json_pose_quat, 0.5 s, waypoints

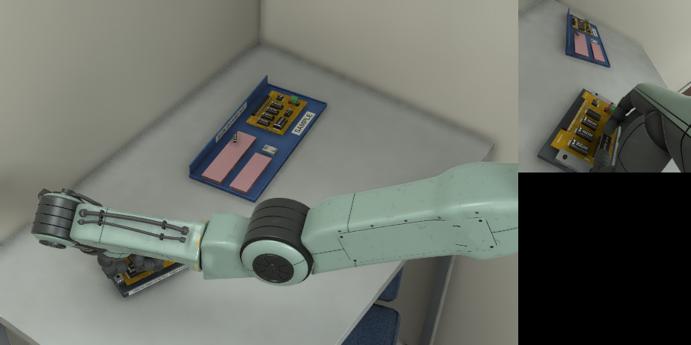R 708 165 35, 10 -4 -99, -35 -94 0, 13, tips 22 33 129, 24 77 131, 8 53 81, -13 50 71. Base. Camera -57 782 1193, 45 -56 -69, -78 -63 1
{"arm": {"position": [0.708, 0.165, 0.035], "rotation": [0.009, 0.983, -0.177, 0.051], "gripper": 0.013, "thumb": [0.022, 0.033, 0.129], "index": [0.024, 0.077, 0.131], "middle": [0.008, 0.053, 0.081], "ring": [-0.013, 0.050, 0.071]}, "base": [0.000, 0.000, 0.000]}

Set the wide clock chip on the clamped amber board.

{"arm": {"position": [0.706, 0.165, 0.030], "rotation": [0.004, 0.983, -0.177, 0.050], "gripper": 0.000, "thumb": [0.022, 0.035, 0.128], "index": [0.024, 0.073, 0.130], "middle": [0.008, 0.053, 0.082], "ring": [-0.013, 0.049, 0.072]}}
